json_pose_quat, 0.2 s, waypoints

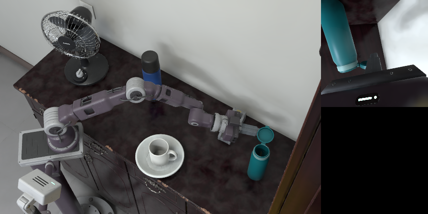R 870 -158 169, 93 -30 -21, 31 95 0, 0. Camera 454 -939 1556, 3 57 -82, 99 -15 -6
{"arm": {"position": [0.870, -0.158, 0.169], "rotation": [0.623, 0.122, 0.767, -0.099], "gripper": 0.000}}

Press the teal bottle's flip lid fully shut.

{"arm": {"position": [0.870, -0.162, 0.200], "rotation": [0.620, 0.123, 0.769, -0.097]}}
